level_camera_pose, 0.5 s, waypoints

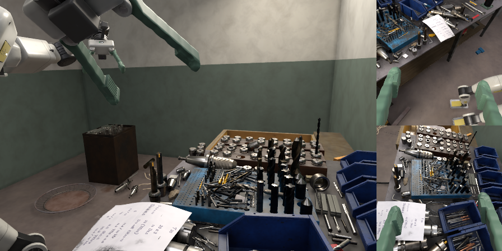R -56 14 376, 42 65 63, 91 -34 -25, 124. L -323 -2 991, 25 63 -74, -94 -3 -34, 124. Camera 1169, -1 23 97, 100 3 0
R486504344542565563591466475124 L419500498525563426406497466124

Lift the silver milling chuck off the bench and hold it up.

R498519376526573563584515448124
